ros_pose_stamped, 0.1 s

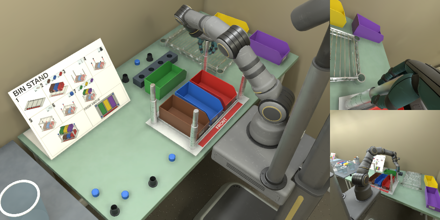R 470 -161 166, 0 0 -100, -73 -68 0, 21, tips 13 20 105, 19 54 106, 3 53 105. Base. Camera -201 884 1146, 44 -51 -74, -75 -66 1
pose: {position: {x: 0.4702, y: -0.1608, z: 0.1663}, orientation: {x: -0.916, y: 0.400, z: 0.000, w: 0.001}}
gripper: {position: 0.0206}
thumb: {thumb_x: 0.0135, thumb_y: 0.0203, thumb_z: 0.1050}
index: {index_x: 0.0190, index_y: 0.0538, index_z: 0.1065}
middle: {middle_x: 0.0031, middle_y: 0.0533, middle_z: 0.1051}
base: {forward: 0.0000, left: 0.0000, turn_left: 0.000}

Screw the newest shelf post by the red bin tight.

pose: {position: {x: 0.4702, y: -0.1600, z: 0.1669}, orientation: {x: -0.993, y: 0.119, z: 0.000, w: 0.001}}
gripper: {position: 0.0330}
thumb: {thumb_x: 0.0125, thumb_y: 0.0173, thumb_z: 0.1050}
index: {index_x: 0.0181, index_y: 0.0626, index_z: 0.1056}
middle: {middle_x: 0.0030, middle_y: 0.0606, middle_z: 0.1051}
